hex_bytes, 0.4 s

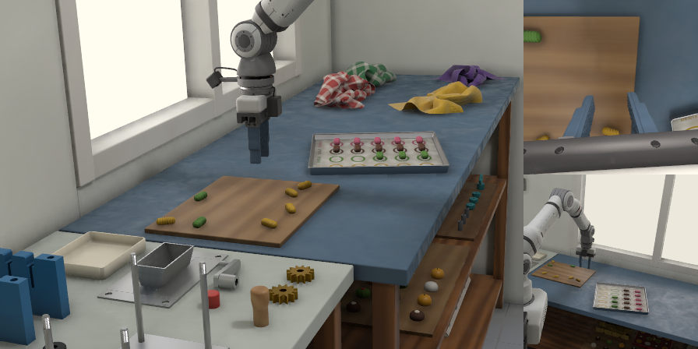R -23 417 1535, 0 100 0, 30 0 95, 41. Base. Camera 490, -1 29 96, 100 5 0

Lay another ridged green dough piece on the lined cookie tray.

ABD48F8527FC8008D3A00800800800
